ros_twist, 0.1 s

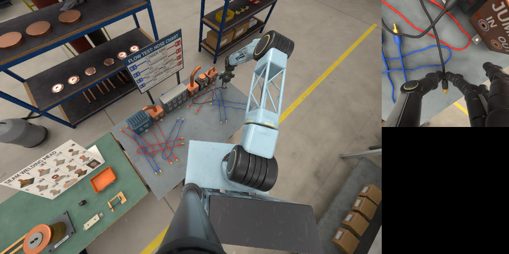R 863 -22 70, 1 0 -100, 100 -1 1, 1, tips 0 -16 177, 30 94 176, 0 8 179, -30 98 175. Base. Head 5 68. Camera -2 209 1056, 38 4 -92, 10 -100 0

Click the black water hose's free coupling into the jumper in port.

twist: {linear: {x: -0.058, y: -0.037, z: 0.035}, angular: {x: 0.00, y: -0.08, z: 0.84}}
gripper: {position: 0.000}
thumb: {thumb_x: 0.000, thumb_y: 0.000, thumb_z: 0.000}
index: {index_x: 0.000, index_y: 0.000, index_z: 0.000}
middle: {middle_x: 0.000, middle_y: 0.000, middle_z: 0.000}
ring: {ring_x: 0.000, ring_y: 0.000, ring_z: 0.000}
cmd_vel: {linear: {x: 0.000, y: 0.000}, angular: {z: 0.00}}
head: {pan: 0.00, tilt: 0.00}
